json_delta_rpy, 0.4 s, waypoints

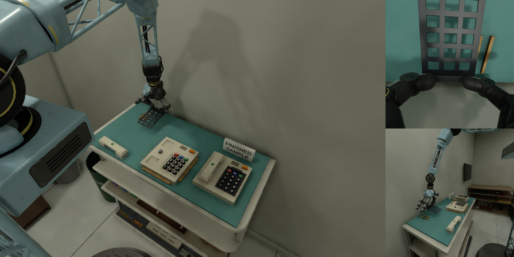R 792 88 101, 13 5 -99, 17 98 7, 41, tips 0 -34 159, 30 121 160, 0 30 161, -30 122 159. Base. Camera -98 -452 896, 69 25 -68, 37 -93 3

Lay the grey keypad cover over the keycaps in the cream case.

{"arm": {"position": {"x": -99.6, "y": -118.3, "z": 6.9}, "rotation": {"roll": -0.2, "pitch": 5.8, "yaw": -0.4}, "grip": 0.17, "thumb": {"thumb_x": 0.0, "thumb_y": 6.0, "thumb_z": -2.2}, "index": {"index_x": 0.0, "index_y": 2.1, "index_z": -1.9}, "middle": {"middle_x": 0.0, "middle_y": -8.9, "middle_z": -3.3}, "ring": {"ring_x": 0.0, "ring_y": 0.1, "ring_z": -0.1}}, "base": {"forward": 0.1, "left": 0.0, "turn_left": 0.0}}
